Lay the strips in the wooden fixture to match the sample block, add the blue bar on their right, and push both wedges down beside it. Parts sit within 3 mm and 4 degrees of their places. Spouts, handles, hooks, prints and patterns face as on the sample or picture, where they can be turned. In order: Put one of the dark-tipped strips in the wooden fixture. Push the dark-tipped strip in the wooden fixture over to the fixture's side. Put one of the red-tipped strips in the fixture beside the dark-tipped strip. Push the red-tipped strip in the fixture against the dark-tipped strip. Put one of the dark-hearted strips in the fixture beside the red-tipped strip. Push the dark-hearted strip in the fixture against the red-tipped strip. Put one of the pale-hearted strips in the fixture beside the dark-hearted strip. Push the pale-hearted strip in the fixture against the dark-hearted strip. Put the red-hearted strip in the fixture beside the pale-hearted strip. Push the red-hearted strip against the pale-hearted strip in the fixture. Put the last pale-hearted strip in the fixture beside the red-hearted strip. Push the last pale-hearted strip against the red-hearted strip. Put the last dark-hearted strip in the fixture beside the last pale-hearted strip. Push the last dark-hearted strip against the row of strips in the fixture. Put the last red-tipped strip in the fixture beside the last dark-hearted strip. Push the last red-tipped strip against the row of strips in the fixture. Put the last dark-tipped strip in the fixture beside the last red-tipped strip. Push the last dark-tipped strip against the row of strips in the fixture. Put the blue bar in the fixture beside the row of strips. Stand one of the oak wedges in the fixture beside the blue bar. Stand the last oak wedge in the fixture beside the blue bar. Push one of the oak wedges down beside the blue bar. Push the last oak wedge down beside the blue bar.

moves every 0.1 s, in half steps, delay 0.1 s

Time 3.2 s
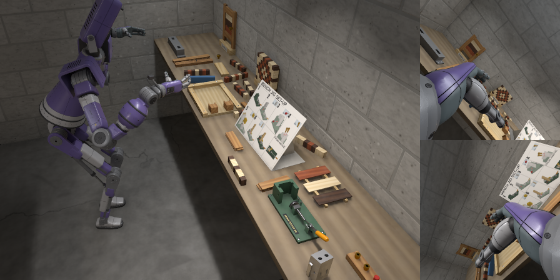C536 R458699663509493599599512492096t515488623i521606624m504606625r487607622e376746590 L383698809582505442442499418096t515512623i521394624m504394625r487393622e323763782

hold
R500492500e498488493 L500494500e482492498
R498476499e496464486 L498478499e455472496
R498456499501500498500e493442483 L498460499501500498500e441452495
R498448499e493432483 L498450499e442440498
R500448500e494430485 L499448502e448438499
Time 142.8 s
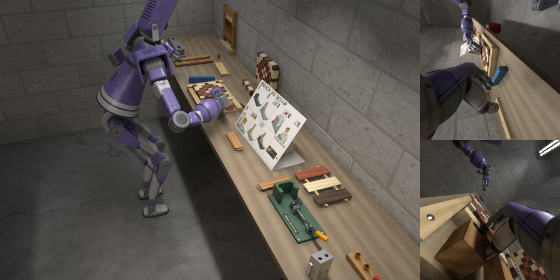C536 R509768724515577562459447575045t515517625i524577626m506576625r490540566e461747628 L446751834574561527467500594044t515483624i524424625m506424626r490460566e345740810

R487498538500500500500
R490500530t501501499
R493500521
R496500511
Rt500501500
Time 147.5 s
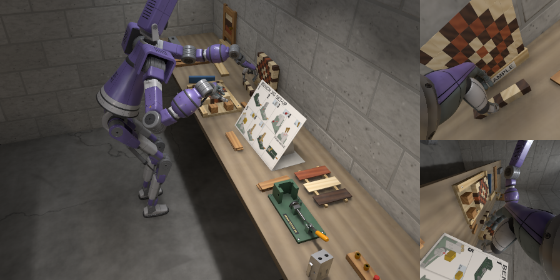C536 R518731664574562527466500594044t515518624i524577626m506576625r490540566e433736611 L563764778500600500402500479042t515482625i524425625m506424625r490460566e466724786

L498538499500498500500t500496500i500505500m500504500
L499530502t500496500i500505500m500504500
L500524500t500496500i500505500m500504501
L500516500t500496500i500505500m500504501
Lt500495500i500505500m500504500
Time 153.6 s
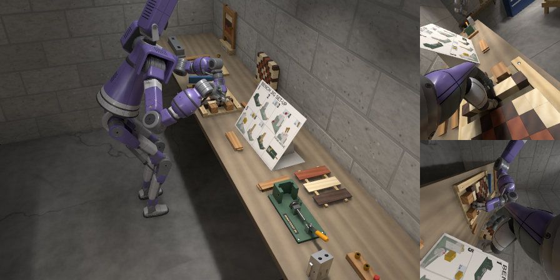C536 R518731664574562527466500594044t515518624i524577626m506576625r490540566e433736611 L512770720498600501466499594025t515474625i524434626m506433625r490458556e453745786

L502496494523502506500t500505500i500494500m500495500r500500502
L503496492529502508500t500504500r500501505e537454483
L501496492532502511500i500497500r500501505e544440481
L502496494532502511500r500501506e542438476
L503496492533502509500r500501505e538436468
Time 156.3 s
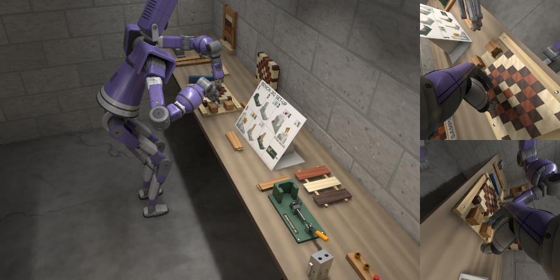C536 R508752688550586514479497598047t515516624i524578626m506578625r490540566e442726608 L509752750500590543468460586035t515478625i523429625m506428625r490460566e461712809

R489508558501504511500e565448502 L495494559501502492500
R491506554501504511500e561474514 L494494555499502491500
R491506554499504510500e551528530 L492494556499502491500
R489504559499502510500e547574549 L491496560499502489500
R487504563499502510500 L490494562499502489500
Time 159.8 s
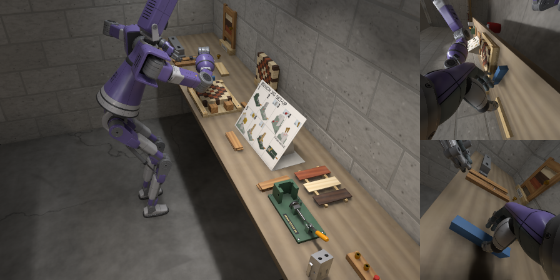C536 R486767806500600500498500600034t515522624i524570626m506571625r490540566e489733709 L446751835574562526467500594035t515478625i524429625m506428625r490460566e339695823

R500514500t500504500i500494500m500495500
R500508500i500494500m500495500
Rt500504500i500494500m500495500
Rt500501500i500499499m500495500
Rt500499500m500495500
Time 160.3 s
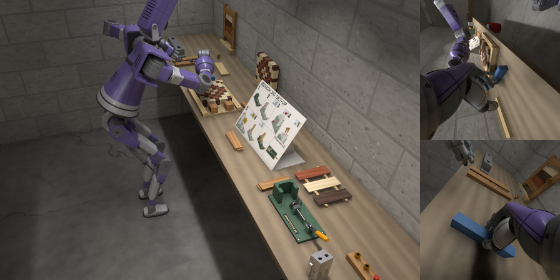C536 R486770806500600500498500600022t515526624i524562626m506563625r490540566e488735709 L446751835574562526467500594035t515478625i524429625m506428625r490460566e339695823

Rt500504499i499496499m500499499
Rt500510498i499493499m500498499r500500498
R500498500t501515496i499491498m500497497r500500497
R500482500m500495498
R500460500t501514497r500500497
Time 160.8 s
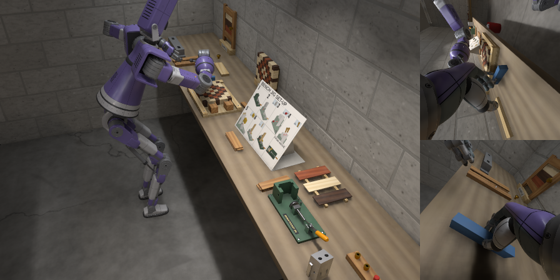C536 R486770806500600500499500600020t515526624i524561626m506562625r490540564e488735709 L446751835574562526467500594035t515478625i524429625m506428625r490460566e339695823

R503436499499498502500i498491497m499494498r500500497
R508422494499494502500t502513497
R521422486499482504500r500500497
R535436478499472504500
R542456474500468506500r500501497
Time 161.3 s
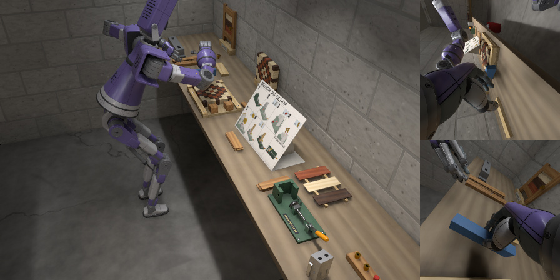C536 R488755805499600500493500600020t515527624i524561626m506562625r490540560e492727710 L446751835574562526467500594035t515478625i524429625m506428625r490460566e339695823

R540472475500470506500
R532484479499476504500
R521486486499484502500r500501498
R511494493499492502500
hold
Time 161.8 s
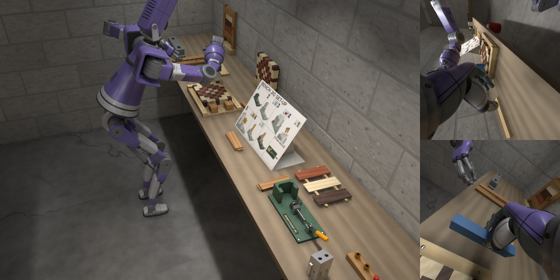C536 R497748799495600499470500595020t515527624i524561626m506562625r490541557e495721709 L446751835574562526467500594035t515478625i524429625m506428625r490460566e339695823

hold
hold
hold
B499497500
B499492500
B498488500
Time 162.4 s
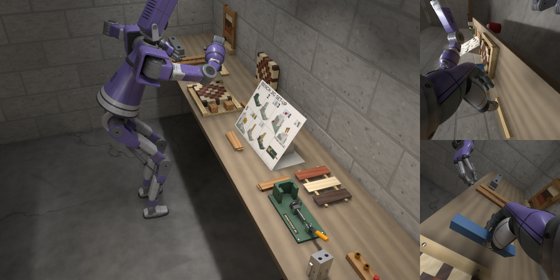C536 R497747799495600498468500595020t515527624i524561626m506562625r490542556e495721709 L446751834574562526467500594035t515478625i524429625m506428625r490460566e339695823

B498484500
B497480500
B496476500
B496473500
B496470500
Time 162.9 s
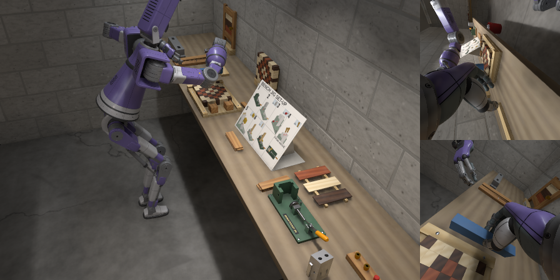C536 R499747788495600498469500595020t515527624i524561626m506562625r490542556e496721700 L448751824574562526467500594035t515478625i524429625m506428625r490460566e341695814

B496468500
B495466500
Rt503513497i498490497m500495498r500501500 B494464500
B494462500
B494461500
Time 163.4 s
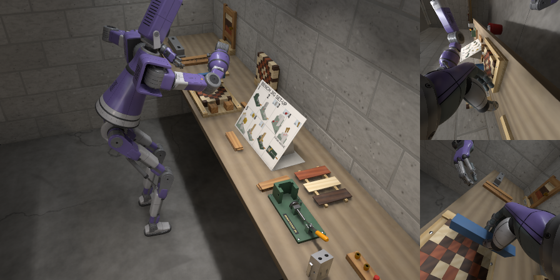C536 R503747771495600498469500595020t515527624i524561626m506562625r490543556e500721683 L451751807574562526467500594035t515478625i524429625m506428625r490460566e344695797

B495460500
B495460500
B494461501
B494461501
B494462500
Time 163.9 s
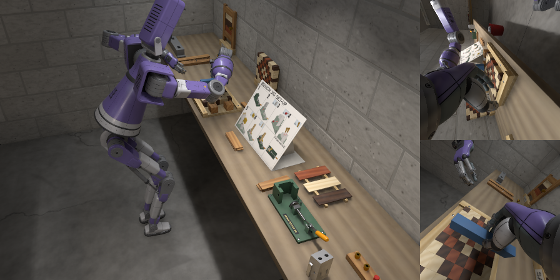C536 R507747750495600498468500595020t515527624i524561626m506561625r490543556e504721663 L456751786574562526466500594035t515478625i524429625m506428625r490460566e348695777

B495463500
B495466500
B495467500
B496470500
B496473500
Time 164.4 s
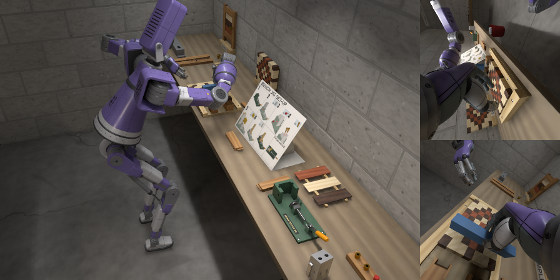C536 R510747732495600498468500595020t515527624i524561626m506561625r490543556e507721644 L459751768574562526466500594035t515478625i524429625m506428625r490460566e352695758

B497476500
B497480500
B498484500
B498488500
B499491500
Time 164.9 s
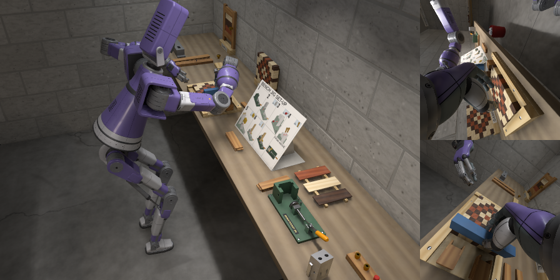C536 R513747721495600499468500595020t515527624i524561626m506561625r490543556e510721632 L461751757574562526466500594035t515478625i524429625m506428625r490460566e354695746

hold
hold
hold
hold
hold
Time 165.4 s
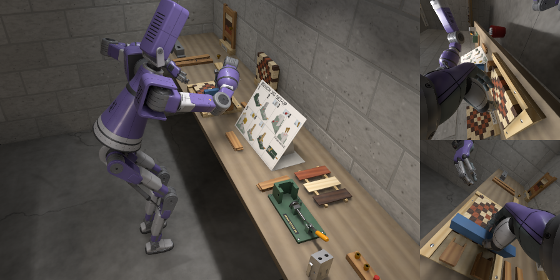C536 R513747720495600498468500595020t515527624i524561626m506561625r490543556e510721630 L462751756574562526466500594035t515478625i524429625m506428625r490460566e355695744

R501500498
R497510501
R495522503m500496499
R494526500
R496524501
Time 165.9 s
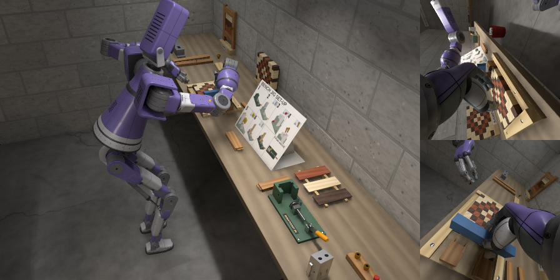C536 R512750720495600498468500595020t515527624i524561626m506562625r490543556e510722630 L462751755574562526466500594035t515478625i524429625m506428625r490460566e355695744

R497514501
hold
hold
hold
R503512499498500499500
R504524499496502499500
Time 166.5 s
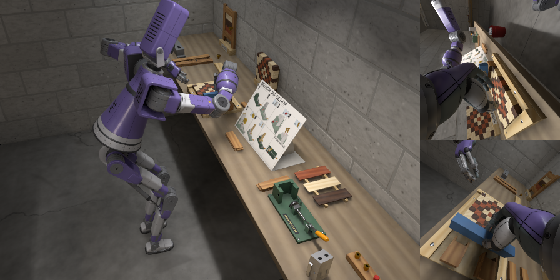C536 R512753720495600498468500595020t515527624i524561626m506562626r490543556e509724630 L462751755574562526466500594035t515478625i524429625m506428625r490460566e355695744

R506530500496502499500
R504528499496502499500
R502526501
R502524501
R504522501
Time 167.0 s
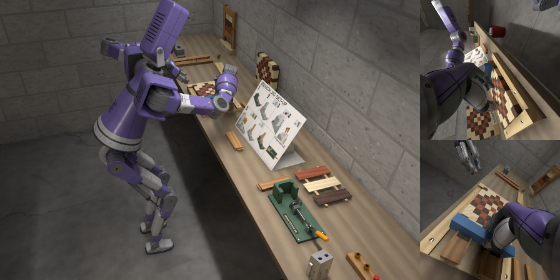C536 R513760720496600495470503595020t515527624i524561626m506562626r490543556e508726630 L462751755574562526466500594035t515478625i524429625m506428625r490460566e355695744

R502518501501500498500
R499514502501500496500
R496512501502500494500
R496510501502500494500
R496508499502500494500
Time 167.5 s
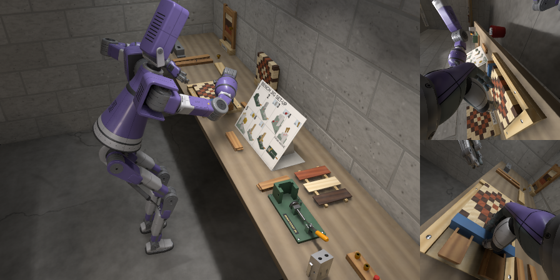C536 R513765720498600496470503595020t515527624i524561626m506562626r490543556e507729630 L462751755574562526466500594035t515478625i524429625m506428625r490460566e355695744

hold
R498502499
hold
R498502499500500500500
hold
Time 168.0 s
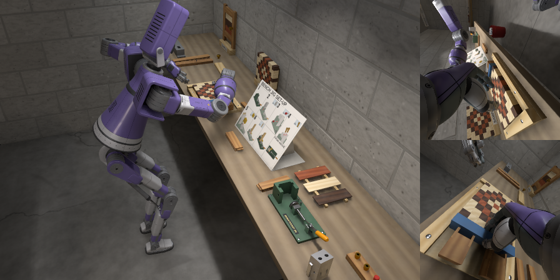C536 R513765720500600497470503595020t515526624i524560626m506561625r490543556e507730629 L462751755574562526466500594035t515478625i524429625m506428625r490460566e355695744

hold
R500500500t501510498i499492498m500497499
Rt500503499i500497499m500499499
R500498500t500499500i500501500m500501500
R500494500t500499500i500502500
R500480500t501499500i500502500m500502500
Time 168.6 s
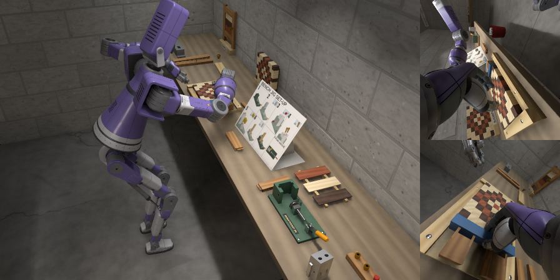C536 R512765720500600497470503595022t515525624i524561626m506562625r490543556e507730628 L462751755574562526466500594035t515478625i524429625m506428625r490460566e355695744

R500464500t500498500i500503500m500503500
R500448500t500495500i500508500m500508500r500499503
R500436500t500491500i500513500m500512500r500499505
R500444500t500494500r500499505
R500458500t500498500r500499506
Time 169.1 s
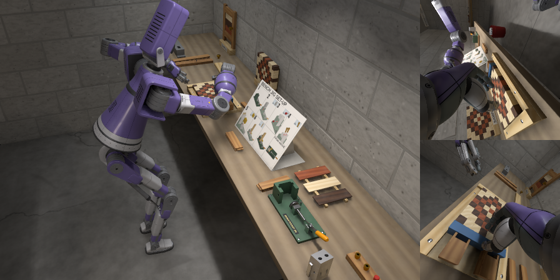C536 R512755720501600497470503595035t515520625i524569626m506570625r490542558e509725629 L462751755574562526466500594035t515478625i524429625m506428625r490460566e355695744

R500478500r500499505
Rr500499504
hold
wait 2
Lt500503500i499495501m500504498
Rr500500501 Lt500513501i497484502m499517487
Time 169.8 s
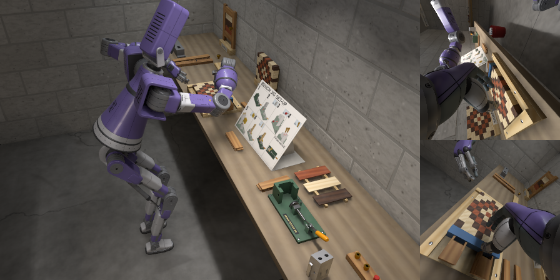C536 R512749720501600497470503595043t515518625i524576626m506576625r490541565e510722630 L462751755574562526466500594035t515478625i524429625m506428625r490460566e355695744

Lt500525501i495473501m499526469
Lt500529499i494472498m500523460
Lt500522497i494482496m501511468
Lm501502480
Lm500501491
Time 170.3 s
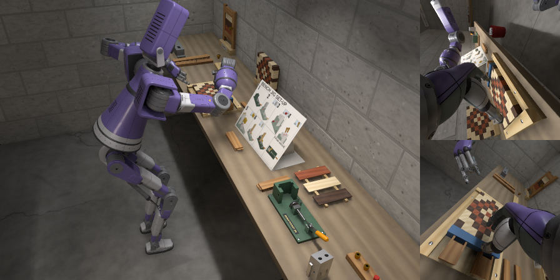C536 R512749720501600497470503595043t515518625i524576626m506576625r490541566e510722630 L462751755574562526466500594066t515508624i517397625m506457585r490460566e355695744

Lm500500495
hold
R503496492501500498500 L506494500500498500500t500495502i499510502
R510488476502500494500 L516482501497496501500t500490502i500516502
R518480453504500489500e521496450 L539478504497492503500t500489501i500516501
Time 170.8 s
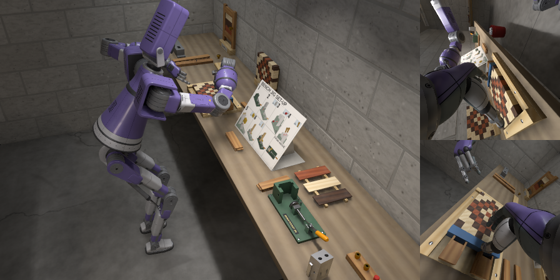C536 R513749720501600498470503595043t515518625i524576626m506576625r490541566e510722630 L462750755574562527466500594070t515512623i515397624m506456575r490460566e355695744

R528470429505500485500 L571488509494482504500t500488500i500511500
R532466411506498481500 L597498511492476504500i500509500
R533466401507498479500 L610502511490472505500i500505500
R530468398507498479500 L610500511490472505500t500497498i500504500
R526472403506498481500 L605500507491474503500t500492500
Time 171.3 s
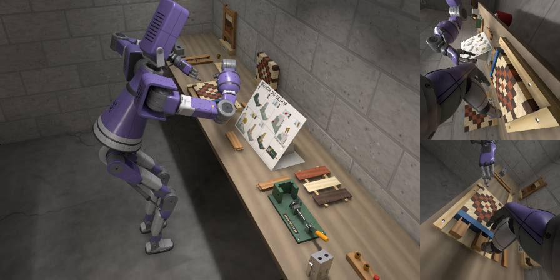C536 R520742701516599503469502595043t515518625i524576626m506576625r490541566e516722610 L481748758566567534451504587044t515496625i515417626m506456575r490460566e370691756

R521476412506498483500 L595500506491476503500t500495500
R520478410506500483500 L596500509491476503500t500495500
R520480403506500483500 L602500511491472503500t500499500i500502500
R518482396506498481500 L609502507490470505500t500495500i500507500m500500498r500500499
R517484392506498481500 L613502504490466505500t500499500i500501500m500500499r500500501
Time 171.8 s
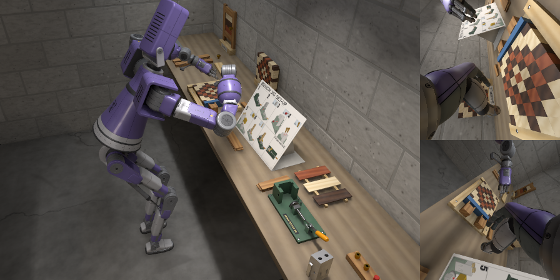C536 R527735676533594510469501595043t515518625i524576626m506576625r490541566e515723585 L507749761555573541433509573037t515489624i515419626m506456575r490460566e394699766

R515486385506500481500 L614502498487464506500t500499500i500498500
R513488386506500481500 L609504490487462506500m500500501r500500501
R510490387506498481500e428468375 L601506481487462506500
R509492383506498481500e411452369 L595510475487462506500e616534469
R507496382506500481500e392430374 L585510467489462507500
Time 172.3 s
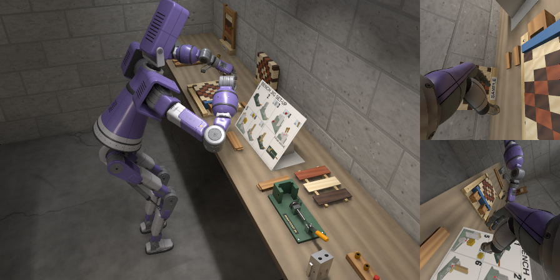C536 R531731647549586516468500595043t515518625i524576626m506576625r490541566e502719553 L535751759537581546413512548035t515488624i515419626m506456574r490460566e424714765

R505498384506500483500 L575510459489464507500
R502498393506498483500 L563510458490466505500
R500500399504498482500e378334443 L553512454490466505500
R501500401504500482500e389368472 L547512453489468507500
R505500390506500483500e392426481 L547514446487468506500
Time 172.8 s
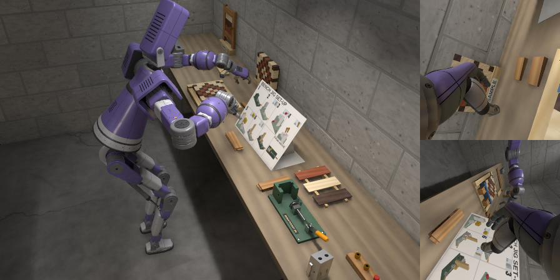C536 R532730619561576522466500594043t515518625i524576626m506576625r490541566e472688526 L552754749517588545402511517035t515488624i515419626m506456574r490460566e449719754

R504504381506500483500 L547516440487464506500
R499504388506500483500 L546514437487464506500
R495508399505500485500 L546516437487464506500
R496506423504498489500 L545522441487466506500
R498506449503498492500e466528495 L540528448490470505500
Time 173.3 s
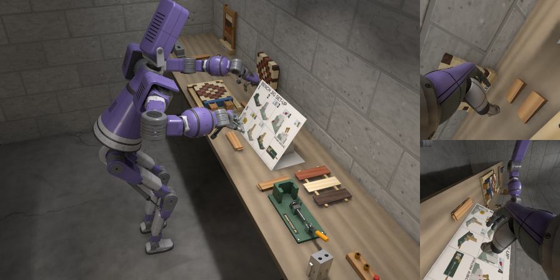C536 R533730591572564525467500594043t515518625i524576626m506576625r490541566e446681522 L564758734499593536401504484035t515488624i515419626m506456574r490460566e469720736

R499504477e484520497 L526532466494480504500
L512536483497490501500
L504524495
hold
hold
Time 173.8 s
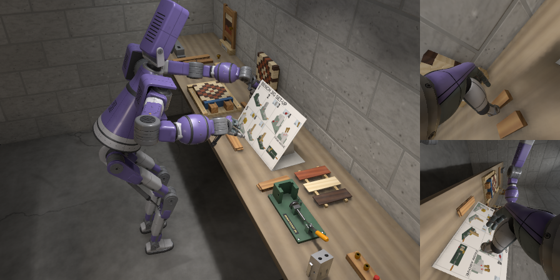C536 R533731584574561527466500594043t515518625i524576626m506576625r490541566e442685521 L570766725490595529405500468035t515488624i515419626m506456574r490460566e478720722

L500502500t500499500
L499514502499502502500t500495500i500505500
L497528501
L498538499500502500500t500495500i500505500
L500540500t500496500i500506500
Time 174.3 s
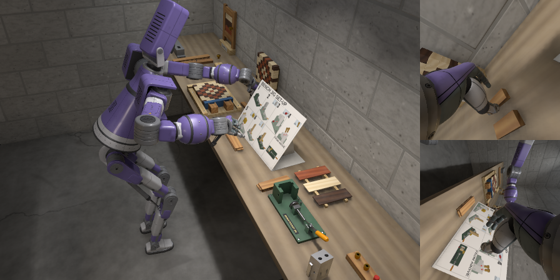C536 R533731584574562527466500594043t515518625i524576626m506576625r490541566e442685521 L570770725490595529405499469029t515484625i515423626m506456574r490460566e478721721

L499536502t500496500i500506500
L500530500t500496500i500506500
L500522500t500496500i500506500
L500516500t500496500i500506500
Lt500496500i500506500
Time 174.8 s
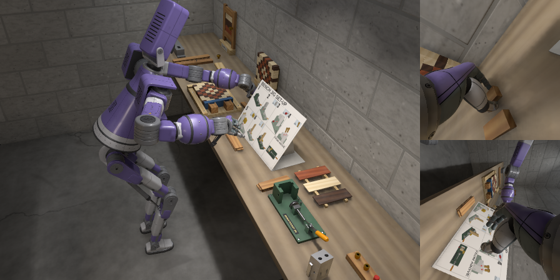C536 R533731584574562527466500594043t515518625i524576626m506576625r490541566e442685521 L570778726490595530405500470020t515478625i515431626m506456574r490460566e477725719

Lt500495500i500506500
Lt500499500i500502500
L500500500t501487497i502513496m500500499r500500499
Lt502475492i504525490m500500497r500500497
Lt504466487i506533485
L500496500t503467487m500500497r500500497
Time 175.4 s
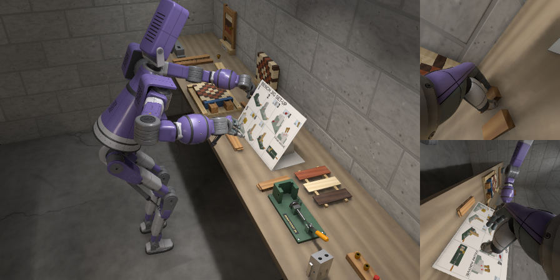C536 R533731584574562527466500594043t515518625i524576626m506576625r490541566e442685521 L570778726491595530405500470014t515475624i515436625m506456573r490460564e477725719

L500480500t503466487i506533485m500500497r500500497
L500460500m500500497
L498434499498500499500m500500497r500500497e501472523
L492418499494500500500
L477414499486498497500m500500497r500499497
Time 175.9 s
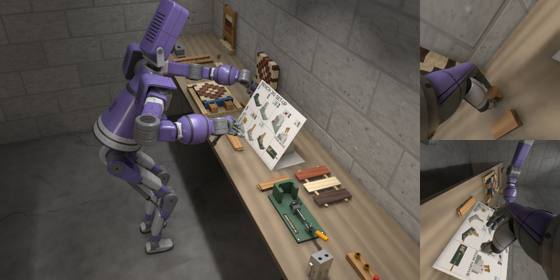C536 R533731584574562527466500594043t515518625i524576626m506576625r490541566e442685521 L569768725491595529405500470013t515474624i516436626m506456568r490460560e477723722

L463422498476496496500
L451440496468496496500
L444454496463496496500t504467487m500500497r500499498
L440466497461494496500
L440470497460494495500e446516554
